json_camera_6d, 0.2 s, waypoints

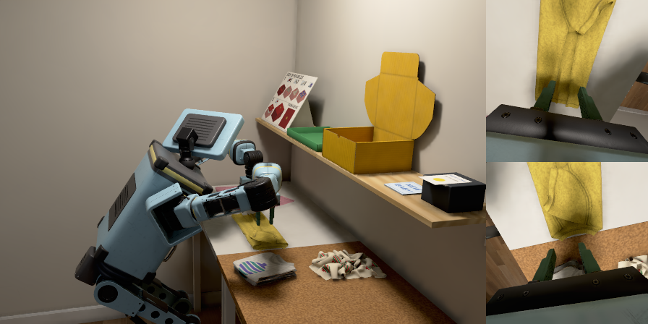R 89 244 1899, -1 97 25, 97 -5 25, 44. L 42 184 2143, -2 97 26, -97 5 -24, 44. Base. Camera 1636, 1 -97 -25
{"right": {"position": [0.089, 0.244, 1.899], "rotation": [-0.253, -0.245, 0.936, 0.967, -0.050, 0.248], "gripper": 0.044}, "left": {"position": [0.042, 0.184, 2.143], "rotation": [0.239, 0.253, -0.937, -0.971, 0.046, -0.235], "gripper": 0.044}, "base": [0.000, 0.000, 0.000]}

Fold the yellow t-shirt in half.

{"right": {"position": [0.088, 0.243, 1.900], "rotation": [-0.253, -0.243, 0.936, 0.967, -0.050, 0.248], "gripper": 0.044}, "left": {"position": [0.042, 0.184, 2.144], "rotation": [0.239, 0.251, -0.938, -0.971, 0.046, -0.236], "gripper": 0.044}, "base": [0.000, -0.016, 0.000]}
